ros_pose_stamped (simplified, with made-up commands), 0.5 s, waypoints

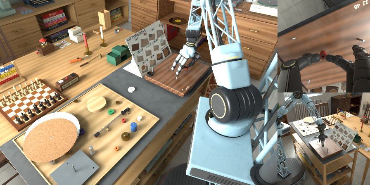R 283 -607 906, 0 0 -100, 70 71 0, 15, tips 0 -22 158, 30 98 175, 0 16 160, -30 95 176. Base. Camera 223 590 1709, 25 -70 -67, -95 -32 -1
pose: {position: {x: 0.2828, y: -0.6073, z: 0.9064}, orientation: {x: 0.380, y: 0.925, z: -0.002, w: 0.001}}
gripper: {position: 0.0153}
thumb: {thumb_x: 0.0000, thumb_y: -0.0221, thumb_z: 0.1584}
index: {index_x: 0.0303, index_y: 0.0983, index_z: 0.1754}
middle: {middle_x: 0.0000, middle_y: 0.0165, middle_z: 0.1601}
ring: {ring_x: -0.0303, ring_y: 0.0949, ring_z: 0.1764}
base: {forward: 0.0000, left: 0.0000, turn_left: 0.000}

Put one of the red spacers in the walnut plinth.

pose: {position: {x: 0.2826, y: -0.6073, z: 0.8822}, orientation: {x: 0.380, y: 0.925, z: -0.002, w: 0.000}}
gripper: {position: 0.0005}
thumb: {thumb_x: 0.0000, thumb_y: -0.0154, thumb_z: 0.1543}
index: {index_x: 0.0303, index_y: 0.0982, index_z: 0.1755}
middle: {middle_x: 0.0000, middle_y: 0.0069, middle_z: 0.1550}
ring: {ring_x: -0.0303, ring_y: 0.0948, ring_z: 0.1764}
base: {forward: -0.0001, left: 0.0000, turn_left: 0.000}
